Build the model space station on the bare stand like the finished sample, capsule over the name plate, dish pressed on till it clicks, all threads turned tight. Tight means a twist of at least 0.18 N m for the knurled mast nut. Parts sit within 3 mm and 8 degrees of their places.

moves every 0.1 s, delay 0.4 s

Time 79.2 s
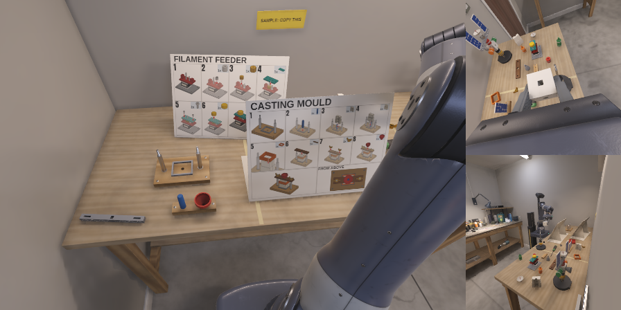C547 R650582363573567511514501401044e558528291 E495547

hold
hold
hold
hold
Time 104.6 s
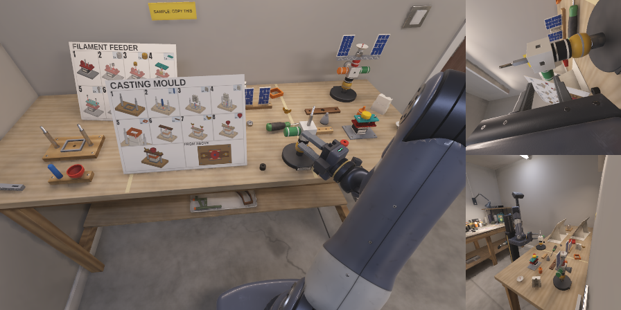C547 R557612375442495581500600506042e570537302 E495547

R524492495502507496500
R538493497502510490500
R546499505502510483500
R544511519501507475500
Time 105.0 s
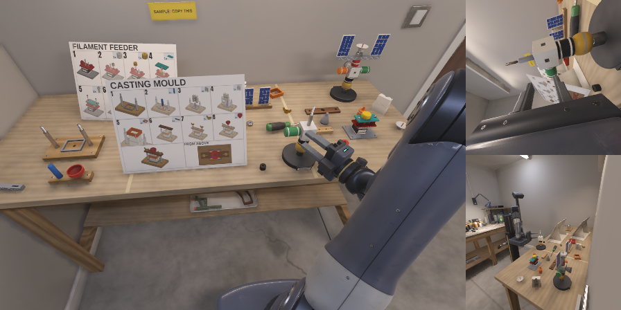C547 R557611374442495581500600506042e570536300 E495547

R535524533500504470503
R526530541499501468500
R520531544498499468505
R519530545498498467500
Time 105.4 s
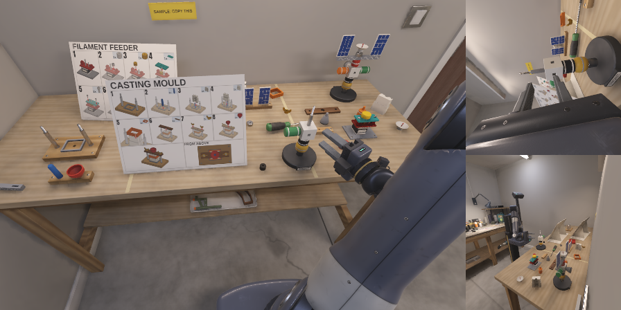C547 R576611377454505589526596508042e572535296 E495547

R519529546499497466506
R520526547499497466500
R520524548500497466500
R518519546501497466500
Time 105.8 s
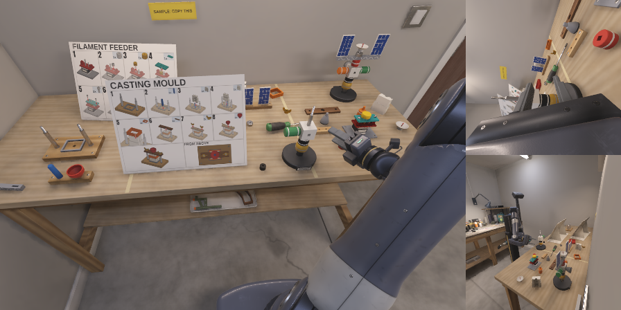C547 R587624395461528588567574507042e575541305 E495547

R517516544501497468500
R513510535501498474500
R508506525501499482503
R504502515500499488500
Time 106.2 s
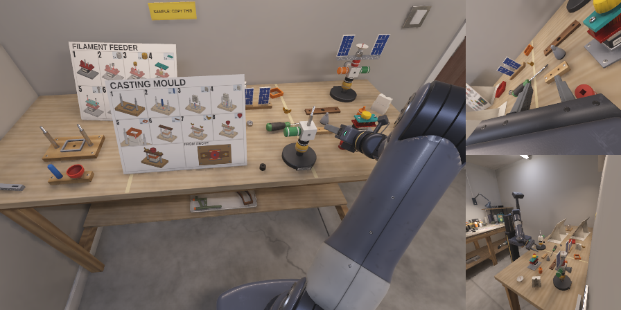C547 R595633412473543586592538510048e576549316 E495547

R502501509500500493500
R501500504500500497500
R500500501500500499500
hold
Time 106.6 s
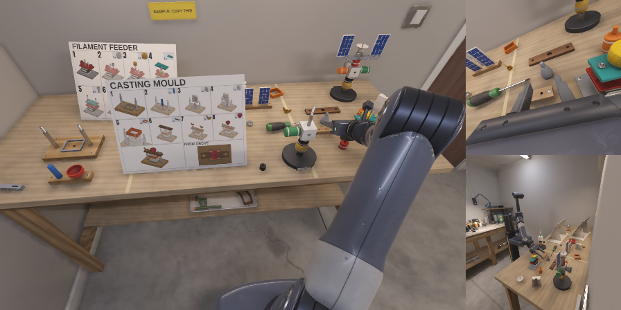C547 R601638426486549586599505514051e574554322 E495547

hold
hold
R498506507501499500500
R497512515501498500500
